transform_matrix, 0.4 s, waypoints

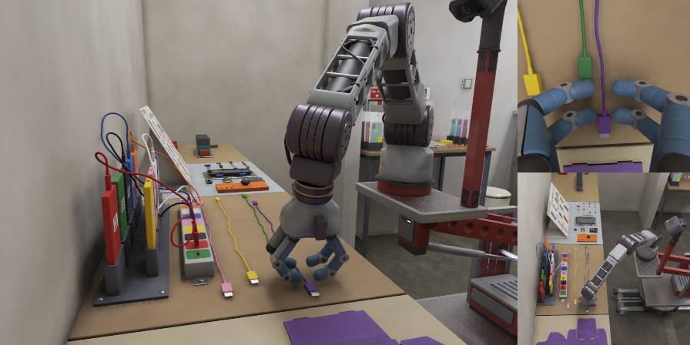R 800 438 11, -1 -21 -98, -100 4 0, 17, tips 18 -17 131, 18 17 131, -18 17 131, -18 -17 131. Base. Camera 1008 977 310, -23 -95 -21, -97 23 0
matrix: -0.042 -0.999 -0.010 0.800 -0.977 0.044 -0.209 0.438 0.209 0.001 -0.978 0.011; gripper: 0.017; thumb: 0.018 -0.017 0.131; index: 0.018 0.017 0.131; middle: -0.018 0.017 0.131; ring: -0.018 -0.017 0.131
base: 0.000 0.000 0.000

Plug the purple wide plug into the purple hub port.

matrix: -0.043 -0.999 -0.010 0.800 -0.977 0.044 -0.208 0.438 0.208 0.001 -0.978 0.002; thumb: 0.018 -0.017 0.130; index: 0.018 0.017 0.130
base: -0.001 0.000 0.000
